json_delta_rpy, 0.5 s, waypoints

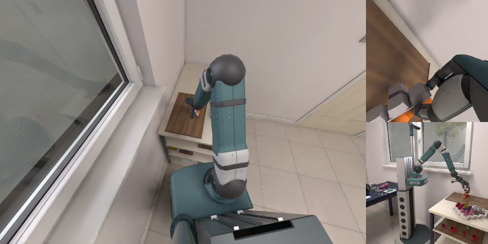R 620 -6 111, 33 -44 -84, 80 60 0, 11, tips 16 29 124, 16 64 125, 7 45 63. Base. Camera 11 162 805, 56 -8 -83, -15 -99 0

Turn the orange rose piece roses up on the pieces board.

{"arm": {"position": {"x": 24.7, "y": 16.5, "z": -10.0}, "rotation": {"roll": -27.1, "pitch": -18.2, "yaw": 21.7}, "grip": 0.00, "thumb": {"thumb_x": 2.4, "thumb_y": 22.8, "thumb_z": -7.9}, "index": {"index_x": 3.6, "index_y": -22.0, "index_z": -8.2}}}
